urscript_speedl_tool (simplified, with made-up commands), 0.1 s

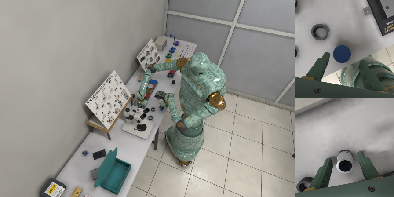R -51 1420 1138, -1 100 0, -86 -1 51, 53. L 162 1362 1118, -18 93 31, 87 0 49, 62. Base. Camera 1443, 1 75 67, 100 -1 0

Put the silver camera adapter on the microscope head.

right: speedl(in_tool([0.004, -0.002, -0.001, 0.00, 0.00, 0.00]), a=5)
right: rq_move(226)
left: speedl(in_tool([0.000, 0.000, 0.000, 0.00, 0.00, 0.00]), a=5)
left: rq_move(112)
set_base([0.000, 0.000, 0.00])
